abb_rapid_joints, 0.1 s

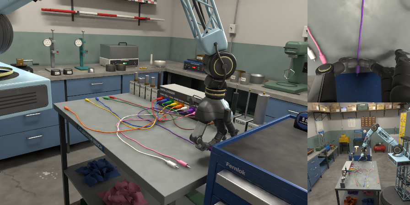R joints 34 44 -5 109 9 26 -29, 561 -382 879, 2 0 -100, 96 -28 2, 0, tips 0 -14 158, 30 108 170, 0 8 160, -30 108 170. Torso joints 576. Base. Camera -106 -686 1242, 74 61 -29, 65 -76 6
MoveAbsJ [33.6,43.8,-5.0,109.3,9.4,26.1,-29.1], vmax, fine, tool0;
g_MoveTo 0.0;
Set_thumb [0.0,-13.6,158.1];
Set_index [30.3,108.1,169.7];
Set_middle [0.0,7.8,160.4];
Set_ring [-30.3,108.3,169.7];
Set_torso [575.6];
Set_base [0.0,0.0,0.0];

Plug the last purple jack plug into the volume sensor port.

MoveAbsJ [33.5,43.4,-5.1,109.5,9.3,26.0,-29.2], vmax, fine, tool0;
Set_thumb [0.0,-9.7,155.5];
Set_index [30.3,102.7,172.8];
Set_middle [0.0,1.3,156.9];
Set_ring [-30.3,103.7,172.5];
Set_base [0.1,0.0,0.0];
